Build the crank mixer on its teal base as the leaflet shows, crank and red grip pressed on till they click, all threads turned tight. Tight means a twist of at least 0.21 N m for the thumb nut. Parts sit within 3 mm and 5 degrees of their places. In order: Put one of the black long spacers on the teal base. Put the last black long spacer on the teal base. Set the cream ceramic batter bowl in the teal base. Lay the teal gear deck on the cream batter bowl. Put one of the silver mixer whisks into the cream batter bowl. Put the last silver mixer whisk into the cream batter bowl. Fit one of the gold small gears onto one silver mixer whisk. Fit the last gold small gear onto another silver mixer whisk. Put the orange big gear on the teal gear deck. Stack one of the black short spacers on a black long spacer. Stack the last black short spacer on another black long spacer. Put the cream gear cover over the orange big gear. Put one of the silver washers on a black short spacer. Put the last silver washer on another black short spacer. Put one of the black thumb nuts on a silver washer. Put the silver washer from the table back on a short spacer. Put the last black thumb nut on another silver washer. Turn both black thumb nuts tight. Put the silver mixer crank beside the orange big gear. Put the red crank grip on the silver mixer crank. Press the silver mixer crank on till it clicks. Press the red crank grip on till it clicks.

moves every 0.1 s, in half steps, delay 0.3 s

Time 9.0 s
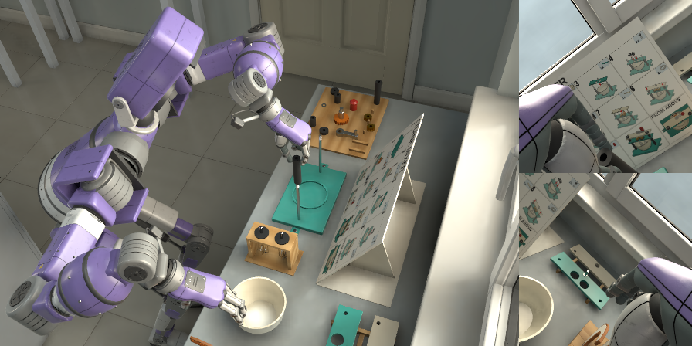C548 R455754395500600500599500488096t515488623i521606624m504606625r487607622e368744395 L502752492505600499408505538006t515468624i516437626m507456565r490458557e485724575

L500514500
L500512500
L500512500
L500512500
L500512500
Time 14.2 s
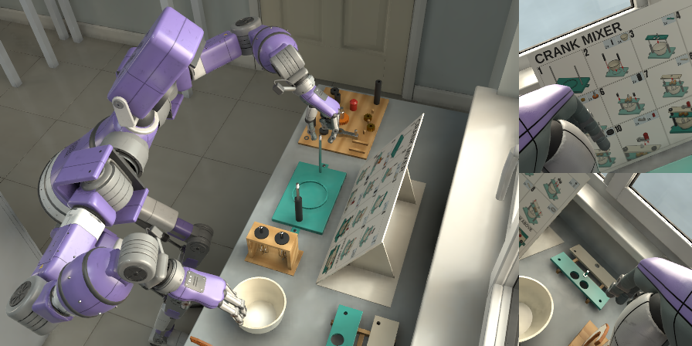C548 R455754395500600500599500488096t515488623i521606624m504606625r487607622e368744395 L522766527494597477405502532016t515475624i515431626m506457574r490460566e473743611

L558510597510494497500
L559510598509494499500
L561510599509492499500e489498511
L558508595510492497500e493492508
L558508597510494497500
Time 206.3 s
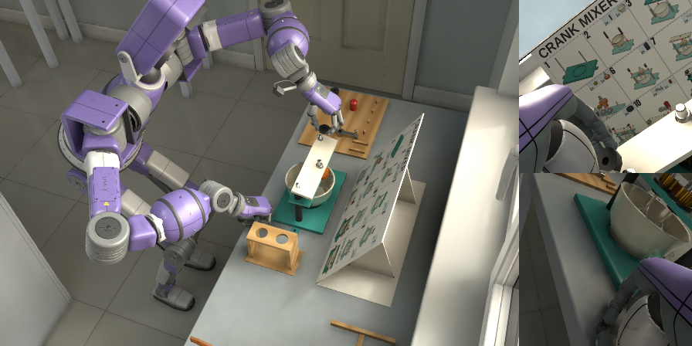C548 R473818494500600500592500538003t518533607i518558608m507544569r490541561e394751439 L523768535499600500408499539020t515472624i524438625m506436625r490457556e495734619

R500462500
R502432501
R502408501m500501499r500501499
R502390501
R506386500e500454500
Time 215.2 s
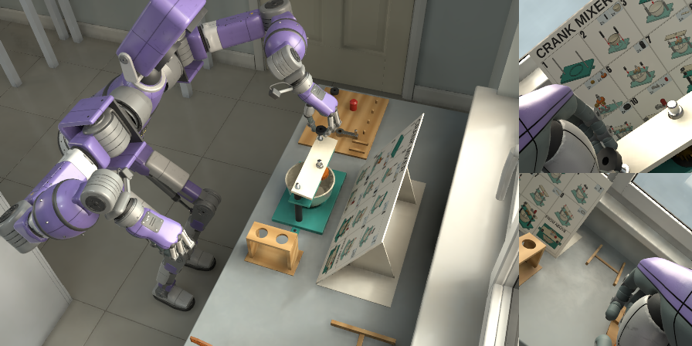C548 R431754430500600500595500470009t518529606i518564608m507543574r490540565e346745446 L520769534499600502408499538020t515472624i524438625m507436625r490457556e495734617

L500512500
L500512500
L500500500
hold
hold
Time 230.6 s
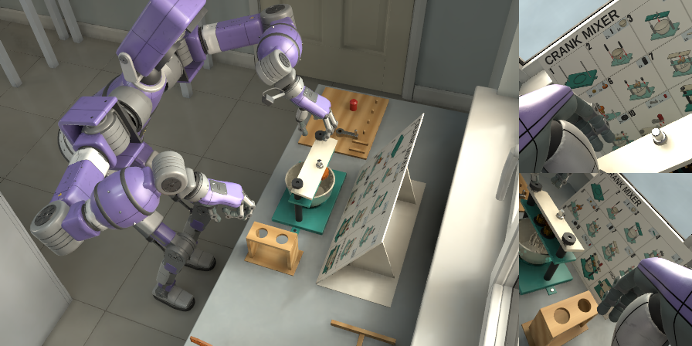C548 R462757456500600500598500517045t515517625i523576626m506577626r490540566e374737438 L516764526501600500403501526040t515481624i524425626m506426626r490460566e496732609

R577510564500464500500t500499500i501500500m501501500r500500501
R579510565500464500500
R580512568501464498500i500501500
R579512565499466497500e594498539
R568516556501470498500e582500538
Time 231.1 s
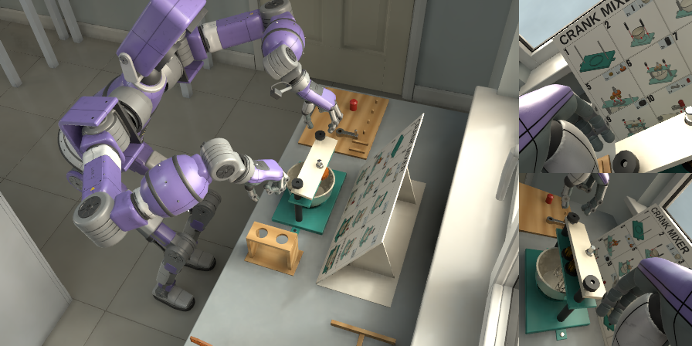C548 R485760475500600500586500551038t515521624i524573625m506574625r490540566e398734440 L521767537500600500402500522040t515481624i524425626m506426626r490460566e495734617

R543528537500480500500
R519536516500490500500
R506522502
hold
hold
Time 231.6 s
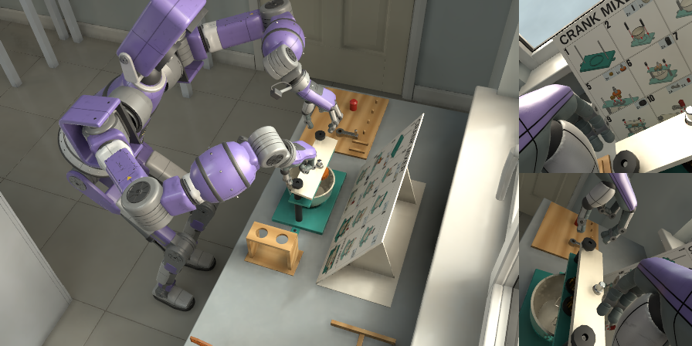C548 R503765491499600500568500573040t515520624i524575625m507574625r490540566e421735449 L521768537500600500402500522040t515481624i524425626m506426626r490460566e495734617

hold
R494512504 L499514493t500499500i500501500
R490524509t500506500i500498500m499498500r500500499 L497524486
R493530508t500501500i500499500m500499500r499500500 L496530488
R498524504t500505500i500497500m500498500r500500499 L498526495t500497500i500504500m500504500
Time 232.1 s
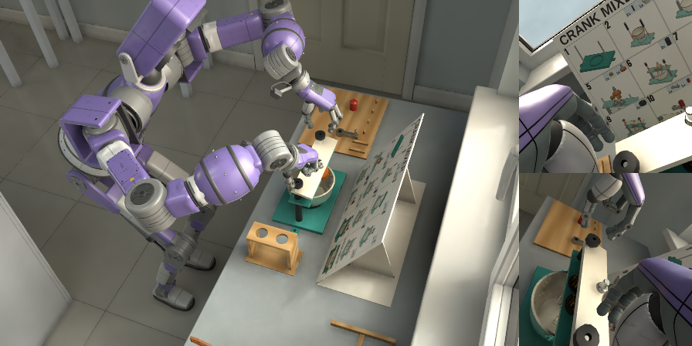C548 R504767491500600500567500574040t515520624i524575625m507574625r490540566e421736449 L521767537500600500402500522040t515481624i524425626m506426626r490460566e495734617

R500516500t500501500i500499500r500500501 Lt500495500i500506500m500506500
Rt500504500i500496500m500496500 L500504500t500495500i500506500m500506500
Rt500503500i500496500m500496500 Lt500495500i500507500m500506500
Rt500503500i500496500m500496500 Lt500496500i500507500m500506500
Rt500501500i500496500m500496500 Lt500496500i500507500m500506500
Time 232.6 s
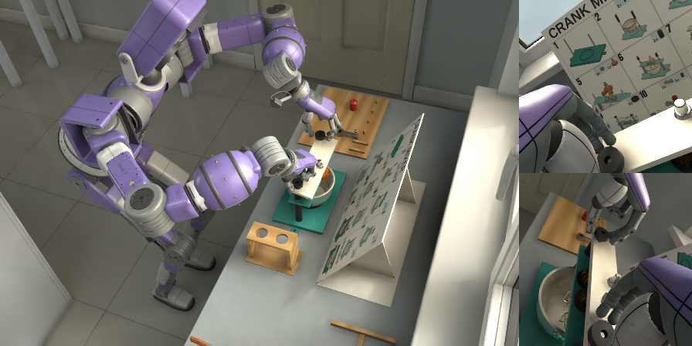C548 R502773492500600500567500574033t515524624i524572625m507572625r490540566e420739448 L520773535500600500402500522031t515477624i524431626m506431626r490460566e496737615

Rt500498500i500496500m500496500 Lt500495499i499504499m500503499
Ri500496500m500496500 Lt501485496i498508497m500507496r500500498
Ri500496500m500496500 Lt502475491i497512495m500511494r500500497
Ri500495500m500501500 Lt502473490i498514495m499513494
Rt500506499i500498499m500498499r500500499 Lt503473490i498515495m499514494r500500497
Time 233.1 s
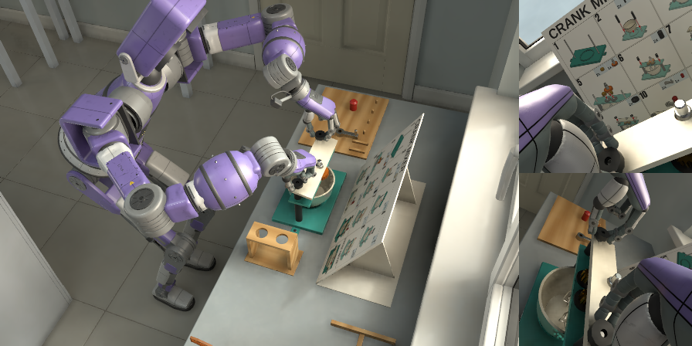C548 R502773492500600500567500574026t515525624i524566625m507566625r490540566e420739448 L520773534500600500402500522023t515474625i524436626m506435626r490460566e496737615

R498500499500508500500t501516496i499494497m499493497r500500497 L500500500500508500500r500500497
R498500499500540500500t501516496 L502500501500540500500
R500500500500576500500t501517496i498492498m499491497r500500497e472468489 L500500500500576500500r500500497
R500500500500596500500t502517495i498491497r500500497 L500500500500596500500
R500500500500600500500t502519494i498489497m500489496r500500497 L500500500500600500500
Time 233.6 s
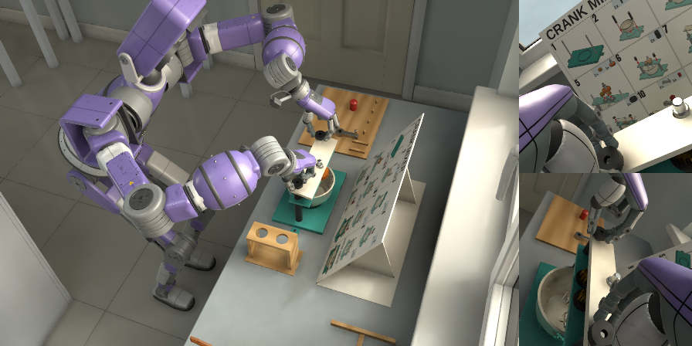C548 R502773492500600500571500570022t515527624i524563625m506565625r490540565e420739448 L520773534500600500404500527020t516472624i525437625m505437625r490460561e496737616

R500500500500602500500t502522493i499488496m500488495r500500497 L500500500500602500500t501474491r500499498
R500500500500608500500t502523492m500487495r500500497 L500500500500606500500
R500500500501610498500e551466538 L502500501499608502500
R500498500500610500500r500501497 L502500501500610500500r500499498
R500498500500608500500 L500500500500608500500e514508434
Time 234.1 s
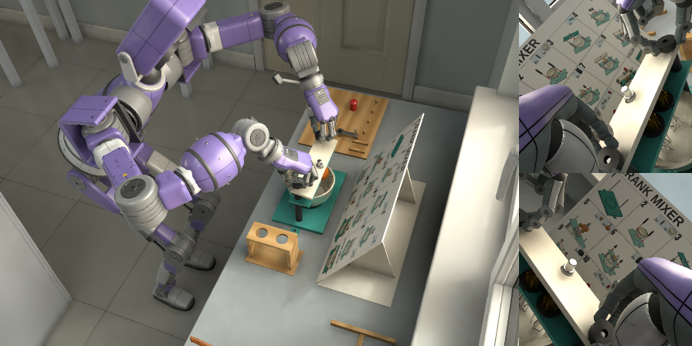C548 R502773492500600500600500492020t515528624i524563625m506565625r490540560e417731447 L520773535500600501457499591020t516471624i525437626m505437625r490459558e493742627

R500500500500612500500e575480570 L500500500500610500500
R499500502500610500500m499487494r500501499e568468577 L500500500500610500500
R499500502499606502500t502522493m499488495e557446588 L502500501500610500500t501475491m500512495r500499500
R499498502499580502500t501510498i499495499m500494498e537448573 L499500502501582498500t500488497i498507498m500506498
R499498502500542500500t500499500i500501500m501500500r500499501 L499500502501542498500t500501500i500501500m500501500r500501500
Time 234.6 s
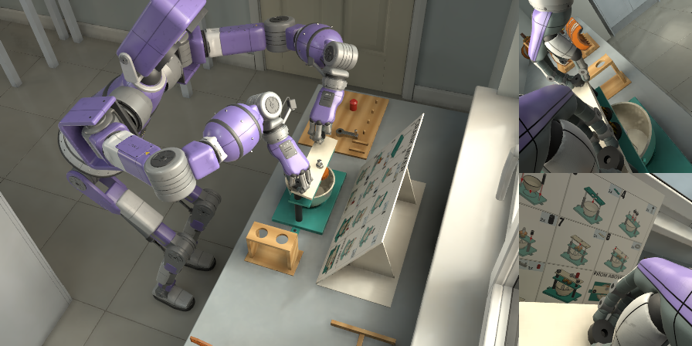C548 R502773492500600500548500412020t515528624i524563625m506565625r490541557e433724461 L520773534500600500552500586020t516471624i525437626m505437625r490458556e496745614

Rt500499500m500501500 Lt500501500i500499500m500499500r500501500
R499500502500500500500t500499500i500501500m500501500 L500500500503500499500t500501500i500499500m500499500
R500500500500468500500t500498500i500502500m500502500 L502502501503470499500t500501500i500498500m500498500
R500502500500424500500t500497500i500503500m500503500 L502502501503424499500t500503500i500497500m500497500
R498500499500396500500t500495500i500506500m500505500r500499503e437496431 L499500502500394500500t499506499i499492499m500493499r500501504
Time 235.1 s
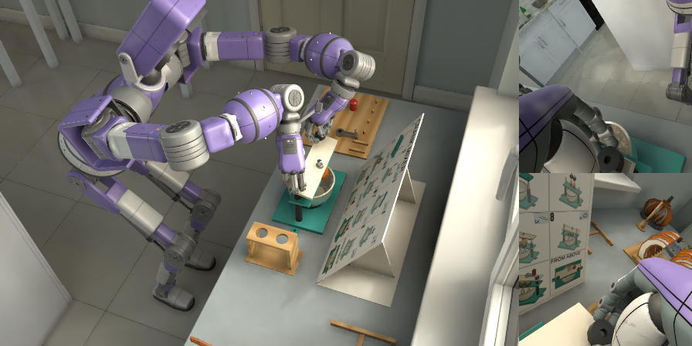C548 R502773492500600500502500400024t515526624i525565625m507567626r490541557e441716474 L520773534500600499585501552024t516473624i525435626m505435626r490458556e496742596

R497500501500386500500i499505500r500499506 L497498501498386499500t499505500i499493499m501494499r500501505
R500498500500384500500i499504500e423516425 L497498501498386499500i499496500r500502506e485492600
R500500500502388501500r500500505 L498500499497388501500i499500500m501499500r500501506
R500500500502392501500r500500503e435532443 L500500500497392501500r500500505
R498502499503394499500r500500503 L500500500498394499500t500499500
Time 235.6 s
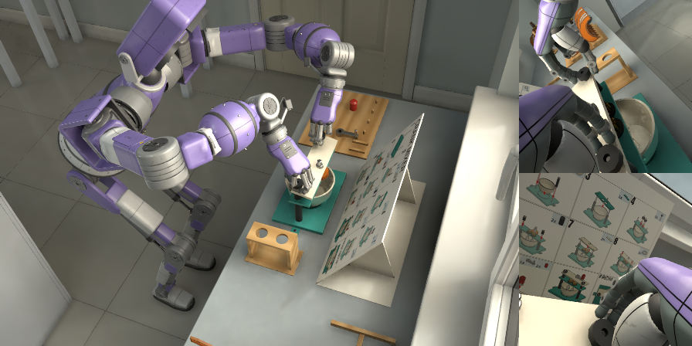C548 R502773492500600499571500429035t515522624i524571625m507572626r490540561e430716462 L520774535501600501526499597037t516479624i524427625m506428625r490459560e496746616

R501500498503400499500 L499498497498400499500
R502500496503404499500 L499500497498402499500r500500501
R503500499501404498500 L501500498500402500500e508474464
R503500499501402498500 L502498501500402500500
R501500498500396500500e545568512 L500498500500396500500e510484461
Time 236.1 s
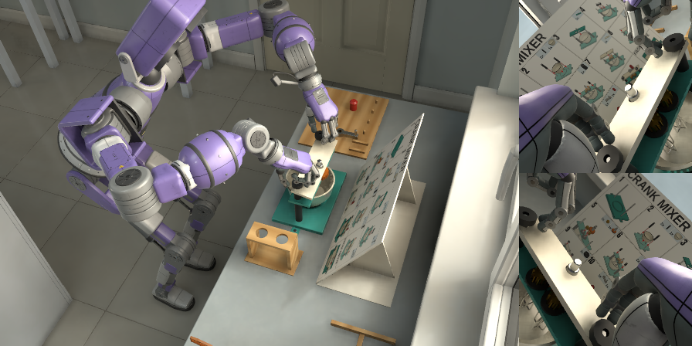C548 R502773492499600499599501517036t515521624i524572625m507572626r490540566e415724448 L520774535500600501437500577036t516479624i524427625m506428625r490460566e493740627

R501502498500392500500 L501500498500392500500
R500504500500386500500m500499499 L502502496502386501500
R500502500500384500500t500504500i500496500m500494499 L499502497502384501500t499495500i500505500m500504500
R499500502500382500500m500495500e596494582 L497502501502384501500e474402401
R501500503498412499500t500504500i500496500m500496500 L499500502502412501500t500495500i500505500m500504500e466384425
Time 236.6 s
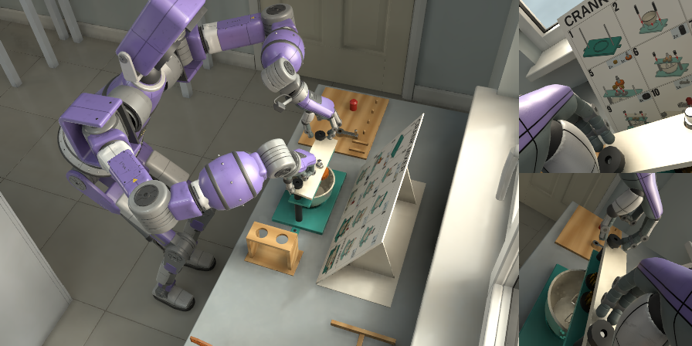C548 R502773492500600500547500588036t515521624i524572625m507572626r490540566e423738450 L520773535500600499400500497036t516479624i524427625m506428625r490460566e496735612

R500498500498460499500t500503500i500496500m500496500 L504490506501452498500t500496500i500505500m500499500
R500498500497490501500t500499500i500496500m500495500 Lt501500500i500505500m500499500e491478485
Ri500496500 Li500505500
R500500500497528501500i500496500m500501500 L500500500499528502500t501493498i500502499m500503499e497482523
R499502497498574499500i500496500 L500502500499572502500t502481495i499506498m500508498r500500497
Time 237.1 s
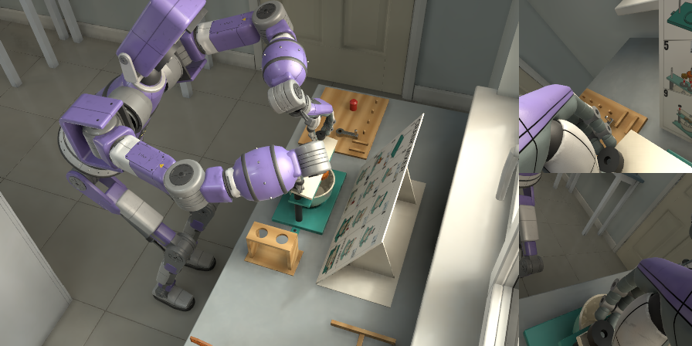C548 R502773492500600501478499598026t515525624i524567625m507565625r490540566e440739465 L520773535500600500426500432026t514474625i524434625m506431625r490460566e492720592

R499500497498606499500t500501500i499500500m500499500e410502420 L498500499500604500500t503473491i498511496m499512496
R501498498500618500500t501511498i499496498m499493498r500500498 L499498502500616500500t501474491i498512496m499510496r500500497e509518610
R503500499501614498500t502521495i498490497m499487496r500500497 L501498503498614499500i498513495m500511496r500500497
R501502498501608498500t502526492i498487496m499485494r500500497e430474460 L503498503498608499500r500500497e498532599
R499498497501604498500i498488496r500500497 L503498503500604500500i498513496r500500497
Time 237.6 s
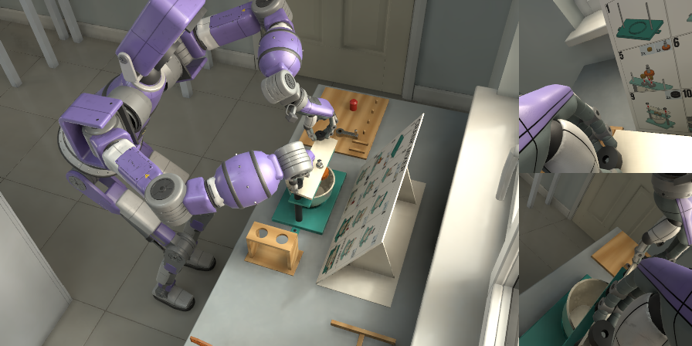C548 R502773492500600499530501595027t515523624i524564626m507566626r490540566e431739455 L520774534500600501402500479020t517470624i524436625m506434624r490460564e492717601

R500500500501602498500i498487496m499485494r500500497 L501498503500602500500t499476491r500500497
R500500500501604498500r500500497 L504498502498602499500
R498498499501598498500r500500497 L504498502498598499500t498476491r500499497e498530532
R498500499501596498500r500501497 L504498502498596499500
R500500500500596500500e541464532 L504498502499596502500e506528492
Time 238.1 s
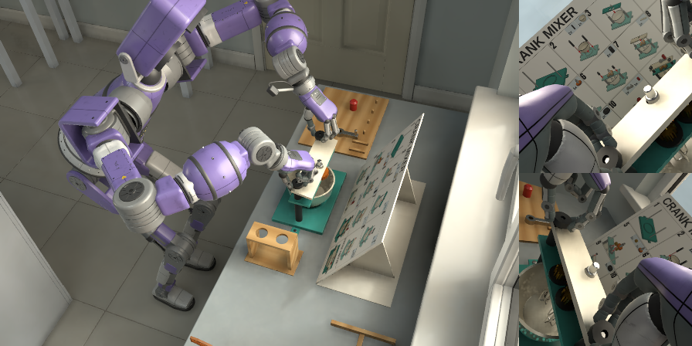C548 R502773492499600500595501530020t516528624i524562625m506564626r490540561e416732447 L520774534500600501427499568020t517470624i523436625m507434624r490460559e492725625

R500500500500598500500 L504498502499598502500t498476491r500499499
R500500500497602501500i498486495m500484493r500501498 L504498500498602499500
R498500499497608501500e572474566 L504498500498608499500e518528425
R498500499500612500500 L503498499500612500500
R497500501500614500500t501523492r500501499e568474582 L503498499499614502500
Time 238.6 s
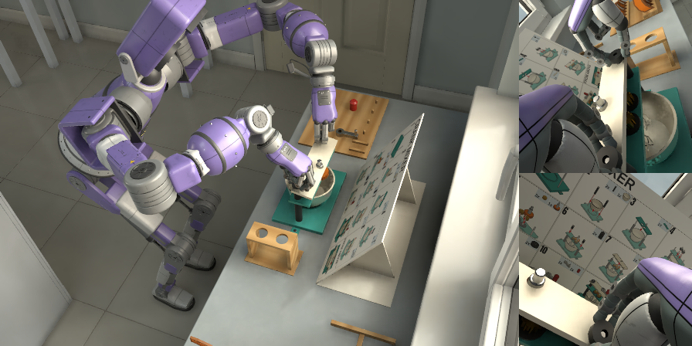C548 R502773492500600501584500446020t516528624i524563625m505564626r490541558e423724453 L520774535500600501505499600020t517470624i523436625m507434624r490458556e493733626

R499500502499602502500e554460585 L503498499499602502500t497476492r500499500
R498498504497562501500 L501498498499562502500
L499498497500522500500
hold
hold
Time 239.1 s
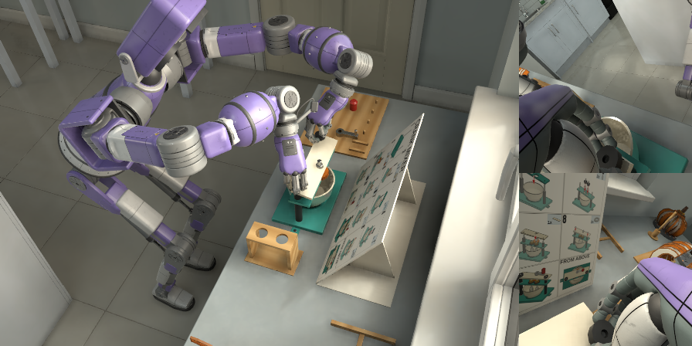C548 R503773492500600500507500400020t515528624i524562625m505564626r490543556e440717471 L520774535500600500583500556020t516470624i523436625m507434624r490457556e496737601

R500500500500500500500 L500500500
hold
hold
hold
R500500500 L500500500
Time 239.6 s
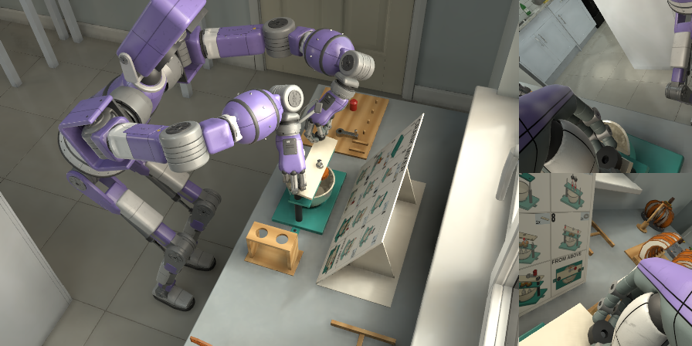C548 R503774492501600500503500400020t515528624i524562625m505564626r490543556e441716474 L520774535500600500585500553020t515470624i523436625m507434624r490457556e496737598

hold
hold
Lt499477491i499512496m499512495
Rt501520493i497489496m500487494 Lt499480493i499510497m499511496
Rt500509498i499495499m500494498 L501500498t499491498i499504499m500505499
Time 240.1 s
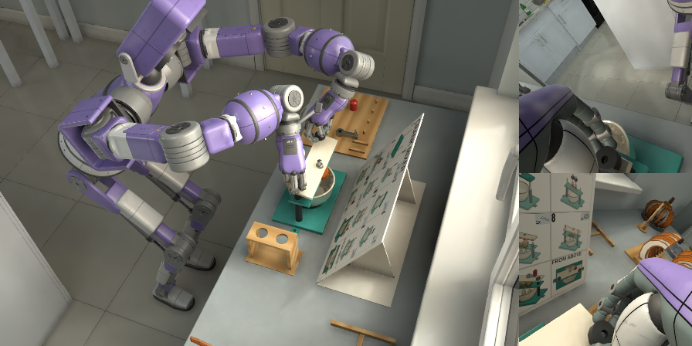C548 R503774492501600500503500400020t515528624i524562625m505564626r490543556e441716474 L520774535500600500585500553020t514470624i523436625m507434625r490457556e496737598

R499498502500502500500t500499500i501500500m500501500 L502498496500502500500t500501500i499499500m501500500
R498498504t500499500i501501500 Lt500501500i499499500m500499500
R498500504499496502500t500498500i500501500m500501500 L502500496500496500500t500501500i500498500m500498500
R499500502499460502500t500498500i499502500m500501500 L501500498500462500500t499502500i500498500m500498500
R500500500502418501500t500496500i499504499m500504499r500500501 L500500500500418500500t499504500i500496500m500496500
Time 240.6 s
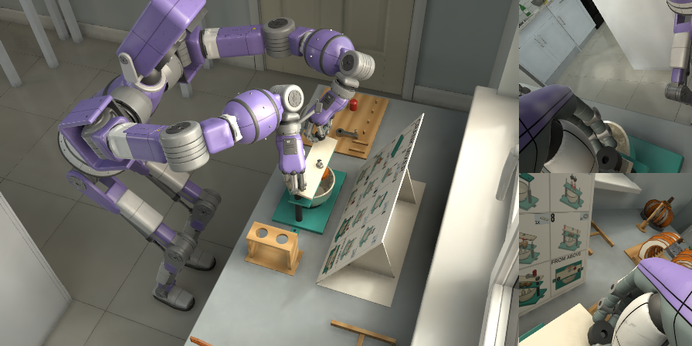C548 R503773492501600500502500400023t515527624i525563626m505566626r490543556e441716474 L520774535500600500585500552023t515472624i524435625m507433625r490457556e496737598

R498500499503392499500t500495500i499508499m500507499r500498505e432498424 L499500502500390500500t500507500i500494500m500495500r500502504e495496623
R498500499500384500500t500497500i500506500m500505499r500499505 L499500502498384499500t501505500i500495500m500498500r500501505
R498500499500388500500m501502500r500499505e424516428 L498500499498388499500i500498500r500501505
R501500498500396500500i500501500r500499505e455512462 L498498499497394501500r500501506e478456569
R501500498501402498500r500499505e441528450 L500498500497400501500
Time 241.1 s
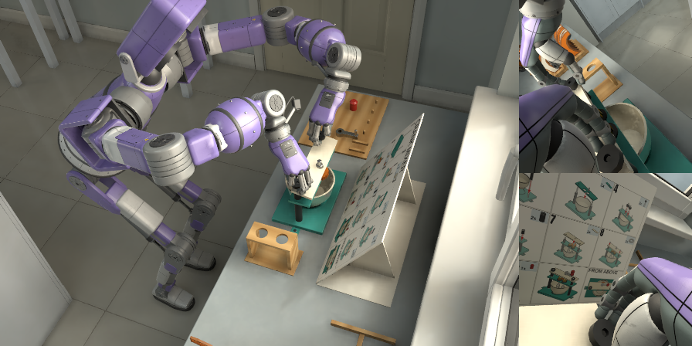C548 R502774492500600500558500418034t515522624i524570625m506572625r490541558e433716465 L520774535500600501542499591035t514478625i524429626m507427625r490458558e496737613

R498500499503402499500 L499498502498402499500r500501504
R499502497503404499500 L498502499500406500500
R502500496503402499500 L499500497500404500500e501482481
R502500496502404501500 L501500498498402499500
R503500499500402500500 L503500499498398499500
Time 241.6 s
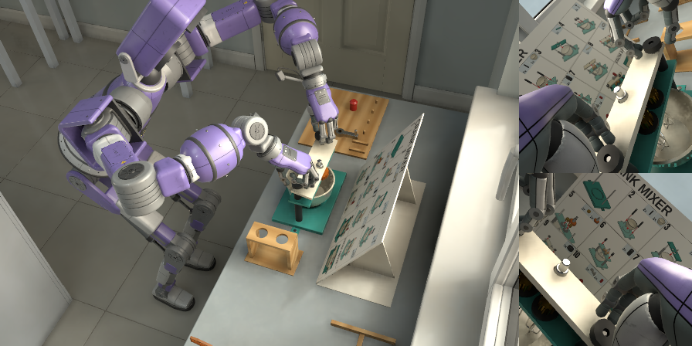C548 R502774493499600499600501498036t515521624i524572625m506572625r490540565e417722450 L520774535500600501452499588036t515479624i524428626m507428625r490460566e491727629

R502500501500398500500 L503498499500398500500
R501502498500392500500e563566526 L500500500500392500500
R501502498500388500500 L500500500500388500500e499472396
R500504500500384500500t500504501i500496501m500495500 L500500500502384501500t500494500i500506500m499504500e493476389
R501498503500384500500 L500500500502384501500e486480391
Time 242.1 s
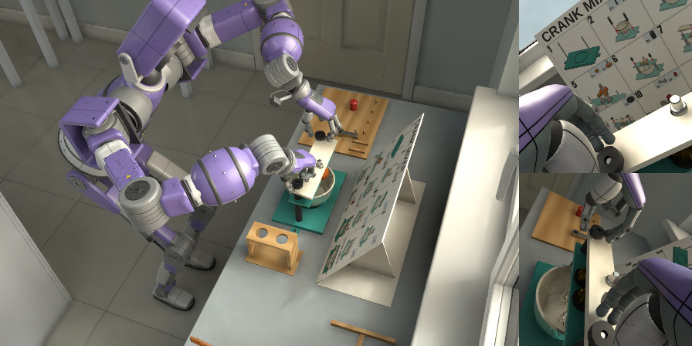C548 R502773492500600499565501576036t515521624i524572625m506572625r490540566e419733448 L520774535500600500402500518036t515479624i524428626m507428625r490460566e492722617

R499500502500410500500t500504500i500495500m500495500 L497500501502410501500i500506500m500504500e484484418
R500500500497454501500t500506500i500493500m500494500 L498498499500454500500i500506500m500504500
R498500499497486501500t500501500i500493500m500495500 L500500500500486500500t500501500i500506500m500504500
Ri500494500m500494500 Li500501500m500504501
R500500500498524499500i499493499m500500499 L500502500502524501500m500505500
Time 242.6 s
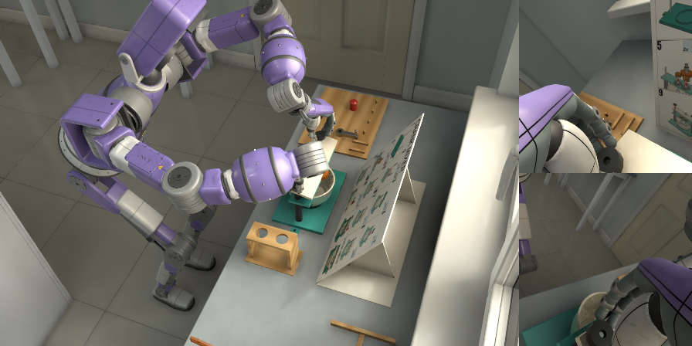C548 R502774492501600501480499598028t515525625i524568626m506567625r490540566e439739463 L520774535500600500425500434026t515475625i524434626m506432625r490460566e490716593

R501500498497570501500t500513497i499495498m500496498 L498502499502570501500m500505500
R501500498498604499500t502524493i498491497m499491496r500500497e415502422 L498500499500604500500t501493499i499506499m500502499
R501500498500616500500t503531489i497487495m499486494 L499498497497614501500t502482496i499511497m500506497r500500497
R501500498501616498500t504529490i497486495r500500497e416484442 L499500497499614502500t502473491i498515495m500511494
R501500498501610498500r500500497 L498500499500610500500t502473491i498516495m499513494r500500497e499528597
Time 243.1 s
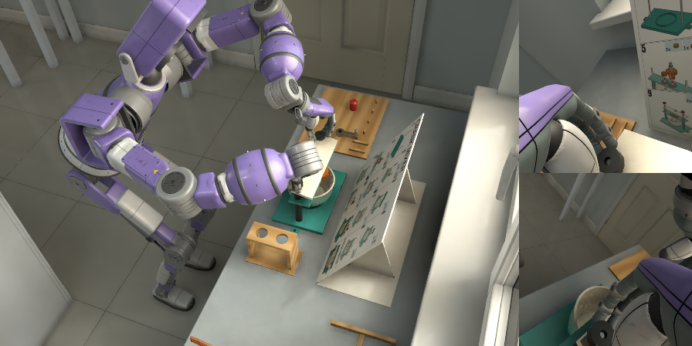C548 R502774492500600499508501600022t514526625i524562626m507564625r490540566e436740460 L520774535500600501409500458025t515476625i524435626m506437626r490460566e491716596

R500498500501608498500 L498498499500608500500t503473490i497516494m499514494r500500497
R500498500503604499500r500500497 L500498500499604502500t503474491i497517494r500500497
R498498499501602498500 L500498500499600502500r500500497e495532554
R498498499501598498500r500501497 L500500500498598499500r500500497
R498498499500598500500 L498498499498596499500
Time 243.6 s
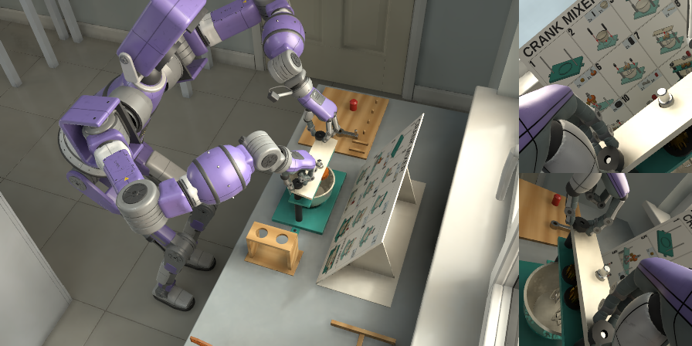C548 R502774492499600499588501547020t515528624i524562626m506564625r490541561e417734447 L520774535500600501416499554020t515472624i525437626m505438625r490460562e491721621

R500498500500600500500e545468533 L500498500499598502500r500499497e513554488
R500498500500602500500t503527490i498485495m499485494r500501498 L500498500502602501500
R498498499500608500500e569468558 L499498502500608500500
R498498499499614502500 L499498502500612500500i496517494m501512495r500499499e521536416
R499498502499616502500 L499498502500614500500
